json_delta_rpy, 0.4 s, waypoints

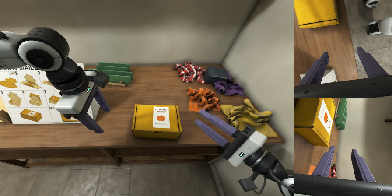R 374 -206 161, 82 55 -17, 21 -1 98, 44. L 357 160 183, 3 -9 -100, -100 5 -4, 77. Base. Head 0 49. Camera 148 0 535, 66 0 -75, 0 -100 0

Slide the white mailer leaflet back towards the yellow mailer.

{"right": {"position": {"x": -0.1, "y": -0.2, "z": -0.1}, "rotation": {"roll": 0.0, "pitch": 0.0, "yaw": -0.1}}, "left": {"position": {"x": -21.3, "y": 109.5, "z": 26.4}, "rotation": {"roll": -0.4, "pitch": 0.2, "yaw": -0.2}}, "head": {"pan": 0.1, "tilt": -0.1}}
